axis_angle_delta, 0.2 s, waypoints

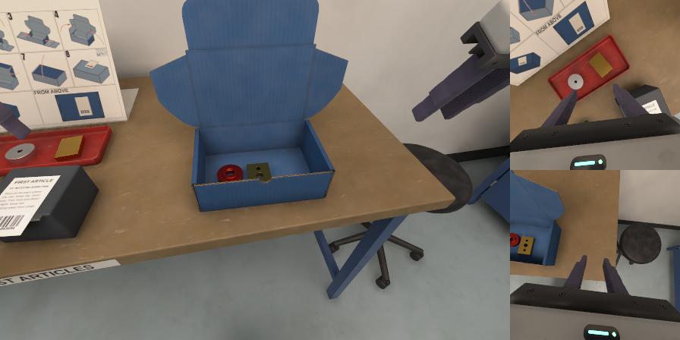R 447 -334 172, 42 1 -91, 3 -100 0, 40. L 559 431 120, 19 -2 -98, -34 -94 -5, 87. Base. Head -6 46. Camera 150 -8 374, 69 -7 -72, -10 -99 0

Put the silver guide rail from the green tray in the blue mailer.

right position: 0.0 0.0 0.0; rotation: -0.94 0.06 -0.34 0.1
left position: -3.9 3.4 -0.8; rotation: -0.11 -0.09 0.99 5.0; gripper: 9.0
base: 0.0 0.0 0.0
head: -0.2 0.0
